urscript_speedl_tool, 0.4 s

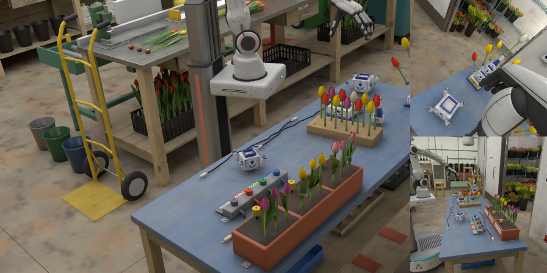R 587 704 2166, 0 100 0, 90 0 -44, 136, tips 21 -15 175, 30 148 177, 6 149 178, -18 150 173, -40 147 146. Base. Camera 997, -5 47 88, 99 11 0

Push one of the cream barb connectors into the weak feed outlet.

speedl(in_tool([0.000, 0.000, 0.000, 0.00, 0.00, 0.00]), a=5)
rq_move(0)
set_thumb([0.000, 0.000, 0.000])
set_index([0.000, 0.000, 0.000])
set_middle([0.000, 0.000, 0.000])
set_ring([0.000, 0.000, 0.000])
set_little([0.000, 0.000, 0.000])
set_base([-0.105, -0.202, 0.005])
